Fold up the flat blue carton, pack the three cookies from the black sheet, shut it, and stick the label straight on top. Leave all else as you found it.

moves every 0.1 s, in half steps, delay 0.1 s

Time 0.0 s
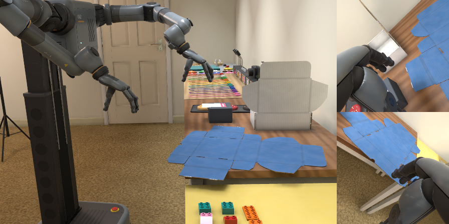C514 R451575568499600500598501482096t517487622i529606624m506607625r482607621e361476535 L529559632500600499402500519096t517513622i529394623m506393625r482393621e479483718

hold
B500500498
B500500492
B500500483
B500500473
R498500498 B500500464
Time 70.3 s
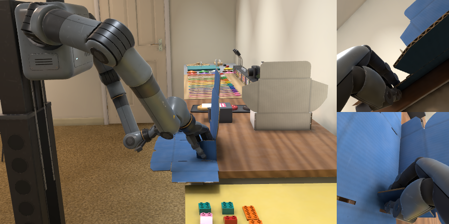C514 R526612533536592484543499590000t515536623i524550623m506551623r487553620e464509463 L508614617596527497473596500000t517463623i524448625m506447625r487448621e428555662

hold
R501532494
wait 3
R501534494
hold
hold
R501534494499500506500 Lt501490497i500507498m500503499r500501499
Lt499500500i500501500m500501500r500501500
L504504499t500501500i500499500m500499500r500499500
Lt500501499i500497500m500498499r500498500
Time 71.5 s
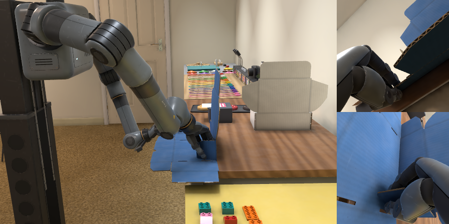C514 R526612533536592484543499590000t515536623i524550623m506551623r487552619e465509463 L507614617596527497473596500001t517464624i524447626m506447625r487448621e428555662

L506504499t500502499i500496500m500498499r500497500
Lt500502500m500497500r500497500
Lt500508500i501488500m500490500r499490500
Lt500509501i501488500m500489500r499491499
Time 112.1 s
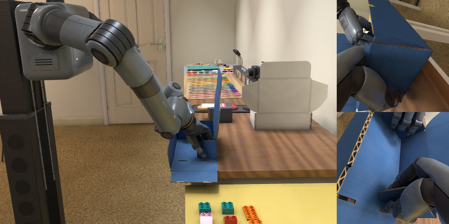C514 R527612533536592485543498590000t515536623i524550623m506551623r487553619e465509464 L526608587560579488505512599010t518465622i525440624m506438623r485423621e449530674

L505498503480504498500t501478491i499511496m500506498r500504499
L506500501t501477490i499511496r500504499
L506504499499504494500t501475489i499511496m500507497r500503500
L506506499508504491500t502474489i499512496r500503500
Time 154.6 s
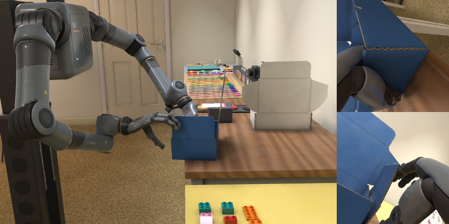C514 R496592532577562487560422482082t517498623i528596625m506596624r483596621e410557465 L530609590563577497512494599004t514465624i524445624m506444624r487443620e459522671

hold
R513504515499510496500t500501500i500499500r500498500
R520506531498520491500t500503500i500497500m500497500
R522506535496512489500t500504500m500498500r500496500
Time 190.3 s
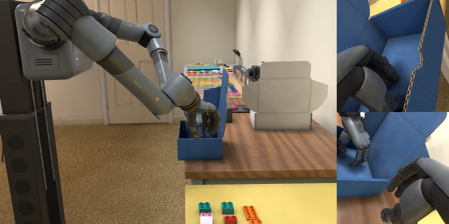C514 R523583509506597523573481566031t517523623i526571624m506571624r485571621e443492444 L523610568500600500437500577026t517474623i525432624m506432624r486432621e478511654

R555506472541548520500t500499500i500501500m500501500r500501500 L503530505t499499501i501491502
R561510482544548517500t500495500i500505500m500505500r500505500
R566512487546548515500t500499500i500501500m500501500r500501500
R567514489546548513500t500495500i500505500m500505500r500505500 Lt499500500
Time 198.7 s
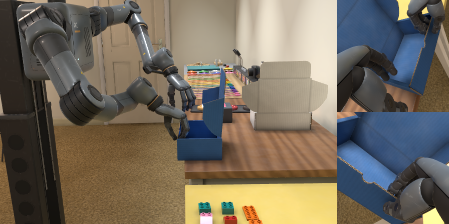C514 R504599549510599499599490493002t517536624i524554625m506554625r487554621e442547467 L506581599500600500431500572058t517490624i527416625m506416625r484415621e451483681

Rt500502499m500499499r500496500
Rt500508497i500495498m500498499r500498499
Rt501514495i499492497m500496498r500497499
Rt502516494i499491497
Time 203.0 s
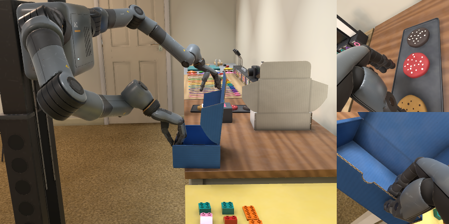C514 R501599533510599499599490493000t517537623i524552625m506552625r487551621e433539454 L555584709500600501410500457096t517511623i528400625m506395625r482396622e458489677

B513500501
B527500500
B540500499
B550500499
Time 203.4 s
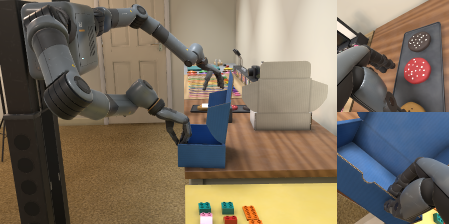C514 R511599532511599499599489493000t517537623i524552625m506552625r487551621e443539453 L564583708500600501410501457096t517511623i528400625m506395625r482396622e468489677

B557500499
B560500499
B561500499
B556500499
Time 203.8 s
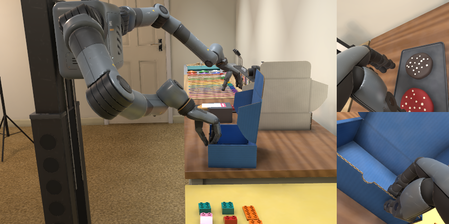C514 R537599530510599499599490493000t517537623i524552625m506552624r487551621e469539452 L590584706500600501410500457096t517511623i528400625m506395625r482396622e494489675

B549500500
B539500500
B526500500
B512500500
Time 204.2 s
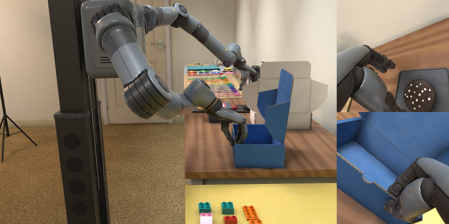C514 R555599529510600499599490493000t517537623i524552625m506552624r487551621e486539450 L609584705499600501410500457096t517511623i528400625m506395625r482396622e511489673

hold
hold
hold
hold
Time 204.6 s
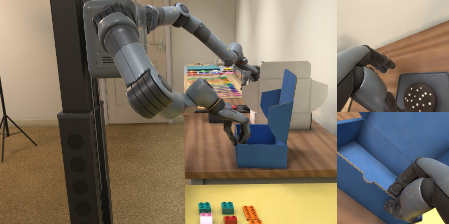C514 R554599529510599499599490493000t517537623i524552625m506552624r487551621e486539450 L608583705500600501410500457096t517511623i528400625m506395625r482396622e512489673

hold
R498500498500496500500 L500524500
R495500497500492500500 L498546502
R495500497500492500500 L498560502
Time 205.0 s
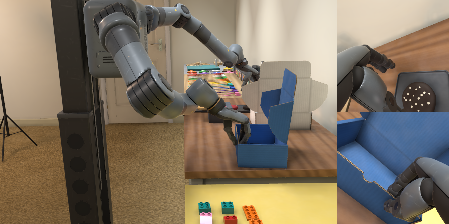C514 R554599529510599499599490495000t517537623i524552625m506552624r487550621e486539450 L608587704499600501410500457096t517511623i528400625m506395625r482396622e512490673

R497500495500492500500t502511496i500493497m500499499 L500564500
R499500496500492500500t500504499i500498499m500499500r500499500 L500562500
R498500498500494500500t500499500i500501500m500501500r500501500 L500552500
R498500498t500499500i500501500m500502500r500502500 L500530500
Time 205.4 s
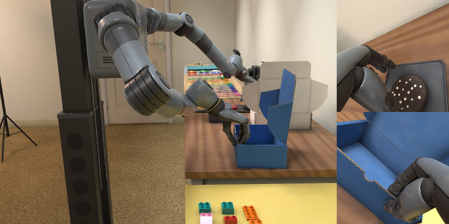C514 R554599528510599500599490500000t518537623i524553625m506552625r487550620e485537448 L608600705499600500410500457096t517511623i528400625m506395625r482396622e516500671

Rt500498500i500501500m500502500r500503500 L500510502
Rt500498500i500502500m500503500r500504500
Rt500497500i500502500m500503500 L500498500498500500500
Rt500498500
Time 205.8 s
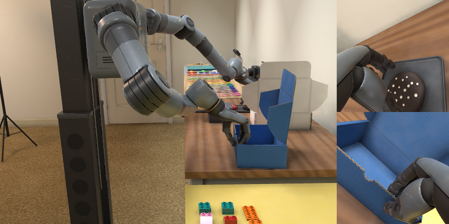C514 R554599528510599500599490501005t518534623i524556625m506555624r487554620e485536448 L608603705500600500410500457096t517511623i528400625m506395625r482396622e517503669

Rt500501500i500504500m500504500r500504500
Rr500505501
Rt499500500i500504499m500504500r499506501
Rt499497500i500503499m500504500r500505500
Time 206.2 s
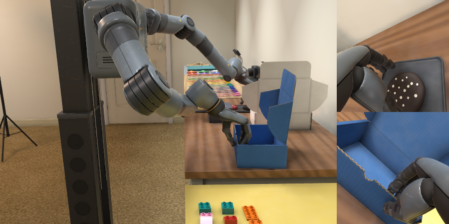C514 R554599528510599500599490501008t518535623i525559625m506559624r486558621e485536448 L608603705500600500410500457096t517511623i528400625m506395625r482396622e517503669

hold
Rr500502500
Rt500497500i500503500m500503500r500503500
Rr500503500
hold
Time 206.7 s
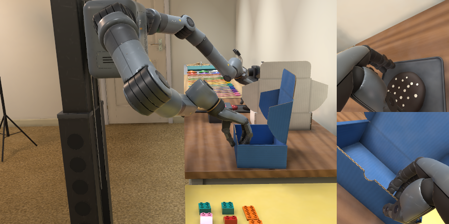C514 R554599528510599500599490501014t517531623i525562624m506562624r486562621e485536448 L608603705500600500410500457096t517511623i528400625m506395625r482396622e517503669

hold
R500496500t500498500i500502500m500502500r500502500
R498482502500502500500
R494466501500506500500t500497500i500503500m500503500r500503500
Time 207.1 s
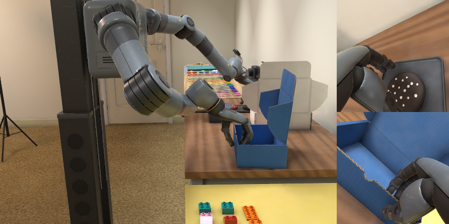C514 R554598528510599500599490501021t517528623i525565624m506566624r486566621e485536448 L608603705500600500410500457096t517511623i528400625m506395625r482396622e517503669

R492454498500508500500
R493448493500506500500t500497500i500503500m500503500r500503500
R495452476498498498500t500497500i500503500r500503500e493462474
R495458456499490496500t500497500i500503500m500503500r500503500 L500500500
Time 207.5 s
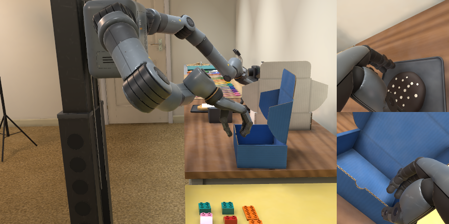C514 R552589527511599500599489497026t517526623i525568624m506568624r485568621e485535446 L608603705500600500410500457096t517511623i528400625m506395625r482396622e517503669

R497458432502480492500t500496500i500504500m500504500r500504500
R501458414502472490500m500503500
R512460409502468490500t500495500i500505500m500505500r500505500
R524464411502466490500t500497500i500503500m500503500r500502500
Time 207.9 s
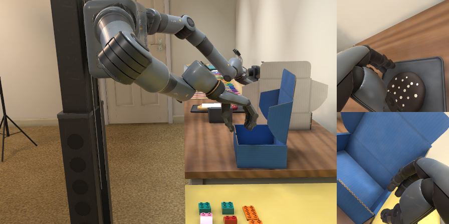C514 R553579509517598503597483516035t516521623i526573624m506573624r485573621e471509433 L608603704500600500410500457096t517511623i528400625m506395625r482396622e517503669

R538470410502464490500t500494500i500505500m500505500r500505500
R544474413504466491500t500497500i500502500m500502500r500502500
R539478426504472493500t500495500i500504500m500504500r500505500
R527484446503478495500m500503500
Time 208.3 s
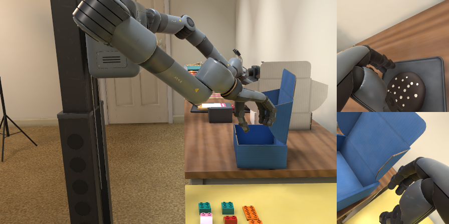C514 R560573493522597509590477536043t516517623i526577624m506577624r485577621e465494432 L608603705500600499410499457096t517511623i528400625m506395625r482396622e517503669

R514492470501488496500
R504498491
hold
hold
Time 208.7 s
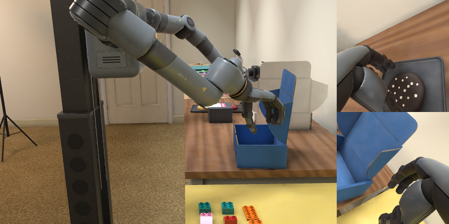C514 R563571487523597511587475543048t516514623i526579624m506580625r484580621e464491432 L608603705500600500410500457096t517511623i528400625m506395625r482396622e517503669

hold
hold
hold
L500498500
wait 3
L502514498
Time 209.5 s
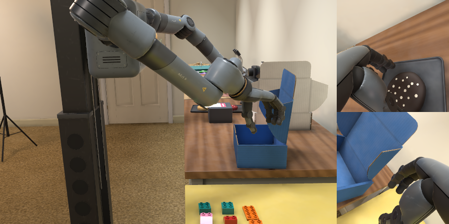C514 R563571487523597511587475543049t516514623i526579624m506580625r484580621e464491432 L608603705500600500410500457096t517511623i528400625m506395625r482396622e517503669

L505528497
L505536495
L505532497
L502520498
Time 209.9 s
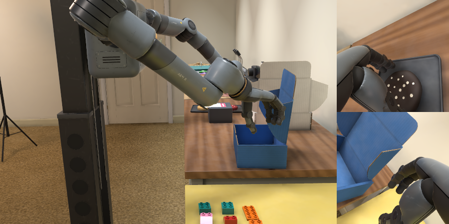C514 R563571487523597511587475543049t516514623i526579624m506580625r484580621e464491432 L609609704500600499410499457096t517511623i528400625m506395625r482396622e519509666

hold
L500500500
Lt500494501i500500499m500502500r500501499
Lt500488501i500505499m500508500r501507499
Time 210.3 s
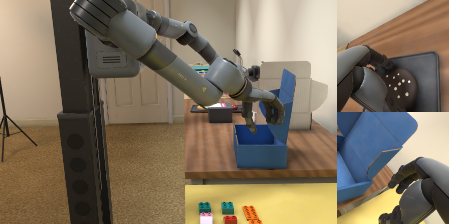C514 R563571487523597511587475543049t516514623i526579624m506580625r484580621e464491432 L609610704500600500410500457096t517510623i528400625m506395625r482396622e520510665

Lt500486501i499508499m500512500r501511500
Lt500489500m500512500r501512500
L500498500t500501500i500496499m500502500r501505500
Lt500495501i500499501m500499500
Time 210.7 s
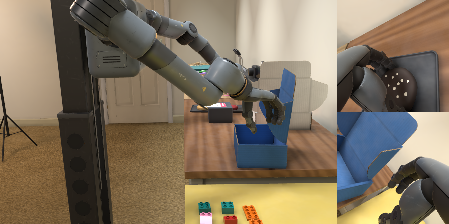C514 R563571487523597511587475543049t516514623i526579624m506580625r484580621e464491432 L609610704500600500410500457080t517501623i528406625m506404625r483407621e520510665

Lt501491501i500502501
Lm500501500
Lm500504500
Lm500505500
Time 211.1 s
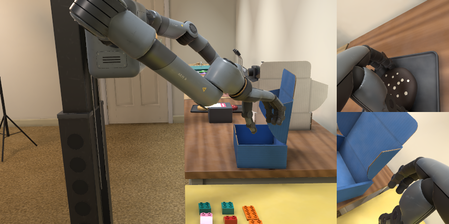C514 R563571487523597511587475543049t516514623i526579624m506580625r484580621e464491432 L609610704500600500410500457080t517499624i528404625m506401625r483408621e520510665

hold
Lt500493500
hold
L500496500
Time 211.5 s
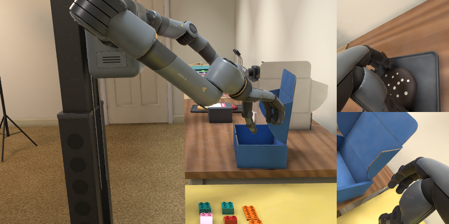C514 R563571487523597511587475543049t516514623i526579624m506580625r484580621e464491432 L609610704500600500410500457080t517499623i528404625m506402624r483408621e520510665

L500476500
L500452500
L498430502
L496418497
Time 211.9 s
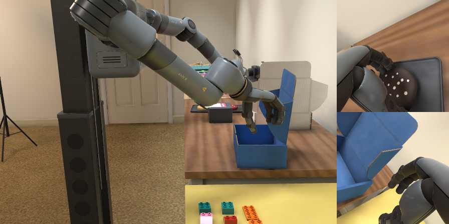C514 R563571487523597511587475543049t516514623i526579624m506580625r484580621e464491432 L609604704500600500410500457080t517499623i528404625m506402624r483408621e518506668

L492418490500504500500
L482430478500508500500
L467446459500514500500
L453464440500520502500
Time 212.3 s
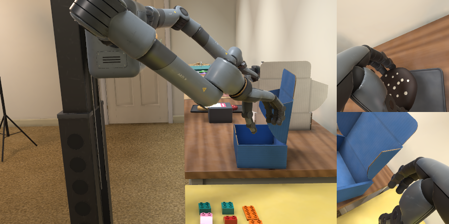C514 R563571487523597511587475543049t516514623i526579624m506580625r484580621e464491432 L606586699500600500407500462080t517499623i528404625m506402624r483408621e508490676

L438482422498528502500
L427494408498534500500
L422500401498536500500
L422500401498534502500
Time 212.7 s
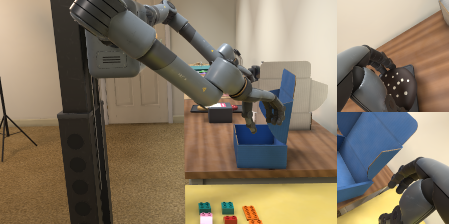C514 R563571487523597511587475543049t516514623i526579624m506580625r484580621e464491432 L593583684501600501402501481080t517499623i528404625m506402624r483408621e496485681

L422500401498534502500
L424500401498536502500
L424502401498536502500
L422502401498536502500t499493501r500501500
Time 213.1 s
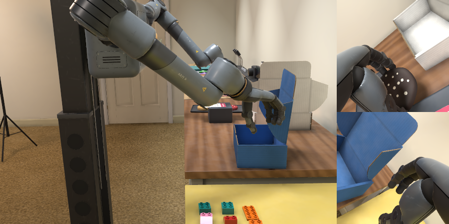C514 R563571487523597511587475543049t516514623i526579624m506580625r484580621e464491432 L575582660501600501401501510080t517499623i528404625m506402624r483408621e482480684

L422502401498536502500
L424500401498536502500
L431502398500534502500
L439502396500534502500
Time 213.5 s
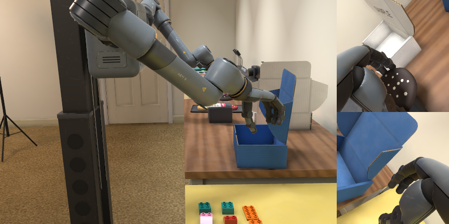C514 R563571487523597511587475543049t516514623i526579624m506580625r484580621e464491432 L561582641501600500405501532080t516499624i528404625m506402624r483409621e477478684

L452502393498534502500
L465502391498532502500
L477502389500532502500e554524495
L490500386500532502500e571526490
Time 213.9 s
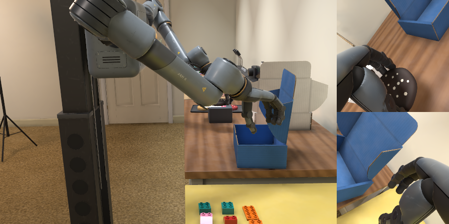C514 R563571487523597511587475543049t516514623i526579624m506580625r484580621e464491432 L551582618500600500416500554080t516499624i528404625m506402624r483409621e480480685

L503500382500530502500e587530483
L512502380500528502500e600532471
L522502382498526500500e604530458
L527502385498524500500t501493501e605524444
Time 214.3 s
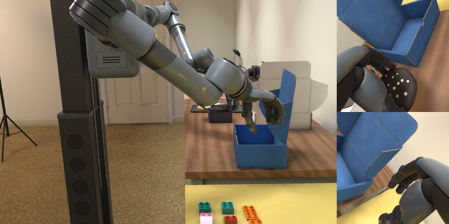C514 R563571487523597511587475543049t516514623i526579624m506580625r484580621e464491432 L552582589499600500432499573080t516499624i528404625m506402624r483409621e504488678

L533502386500522498500
L538500389500520498500
L542502392498518500500
L547502395498514500500
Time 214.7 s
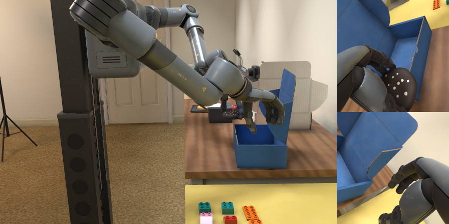C514 R563571487523597511587475543049t516514623i526579624m506580625r484580621e464491432 L560583565499600500444499583080t516499624i528404625m506402624r483409621e525492662

L549502398498514498500e567500407
L548500402500512498500e558496405
L540502420500510500500e541498416
L530504441498508500500e526500440
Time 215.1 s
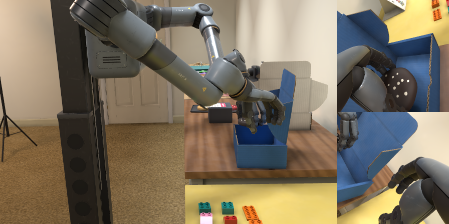C514 R563571487523597511587475543049t516514623i526579624m506580625r484580621e463491432 L570584545499600501452499588080t516499624i528404625m506402624r483409621e538491642

L516514469e513512464
L507520487
L502518498
hold
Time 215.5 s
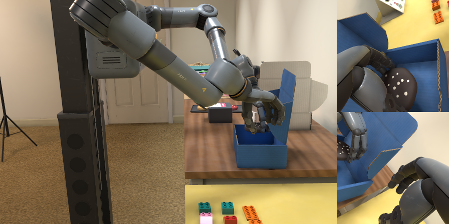C514 R563571487523597511587475543049t516514623i526579624m506580625r484580621e463491432 L572587540499600500454500589080t516499624i528404625m506402624r483409621e540494636

hold
hold
hold
hold
hold
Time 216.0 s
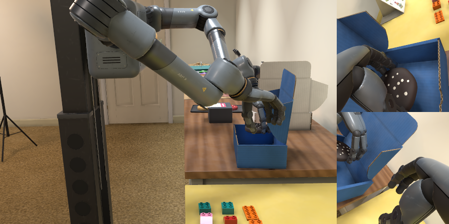C514 R563571487523597511587475543049t516514623i526579624m506580625r484580621e464491432 L572587540500600500454500589080t516499624i528404625m506402624r483409621e539494637

L498498502
hold
hold
hold
L498520500
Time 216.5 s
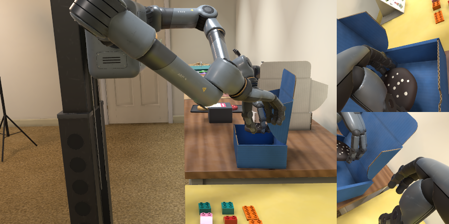C514 R563571487523597511587475543049t516514623i526579624m506580625r484580621e464491432 L572587540500600500454500589080t516499624i528404625m506402624r483409621e539494637

L496540499
L496556501
L498564500
L498568500
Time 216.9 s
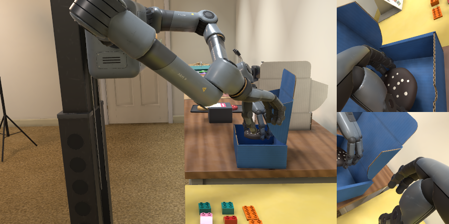C514 R563571487523597511587475543049t516514623i526579624m506580625r484580621e463491432 L572596540499600500453500589080t516499624i528404625m506402624r483409621e539504636

L498564500
L500548502
L498532502t501495500i500502500m500503500
L498516500t500498500i500501500m500501500
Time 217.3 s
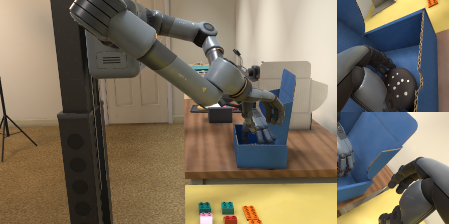C514 R563571487523597511587475543049t516514623i526579624m506580625r484580621e463491432 L572609540500600500453500588080t516499624i528404625m506402624r483409621e538514635

Lt500501500i500499500m500499500r500499500
Lt500501500i500499500m500498500r500498500
Lt500502500i500498500m500498500r500497500
Lt500502500i500497500m500497500r500497500
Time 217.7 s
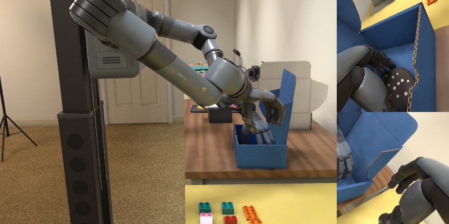C514 R563571487523597511587475543049t516514623i526579624m506580625r484580621e463491432 L571610540500600500453500588083t517501624i528403625m506401624r483408621e537515635

Lt500505500i500498501m500496500r500495500
Lt500505500i500498500m500498500r499492500
Lt500504500i500499500
Lm500501500
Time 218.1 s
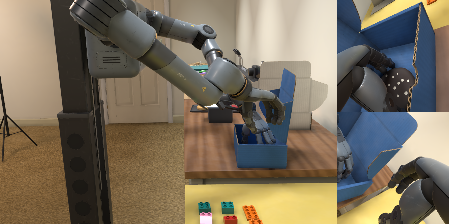C514 R563571487523597511587475543049t516514623i526579624m506580625r484580621e464491432 L571610540500600500453500588091t516507624i528400626m506397624r483401621e537515635

hold
hold
L502474500
L502446500t501501500i500497499
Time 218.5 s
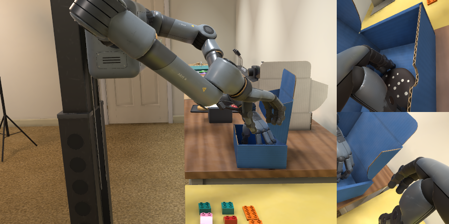C514 R563571487523597511587475543049t516514623i526579624m506580625r484580621e464491432 L571609540500600500453500588091t516508623i528402626m506398624r483398621e537515635

L500420500e510428510
L497410505e508416512
L490412518502498500500
L480430537502496500500i500496499r500499500
